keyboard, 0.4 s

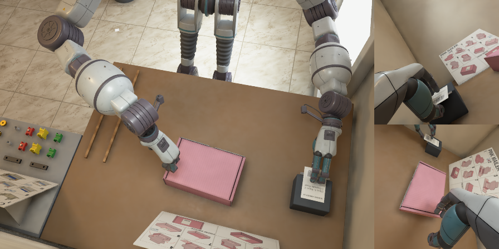R -190 1129 435, -34 93 15, 71 36 -61, 55, tips 22 20 153, 30 96 155, 6 96 154. L 342 1203 374, -17 74 -65, 19 67 72, 36, tips 21 -30 153, 30 -86 155, 6 -86 154. Base. Camera 2087, -8 90 43, 100 8 0

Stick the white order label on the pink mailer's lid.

L> d1 r1 w2 x7 thumb 0 -3 -1 index 0 5 0 middle 0 5 0
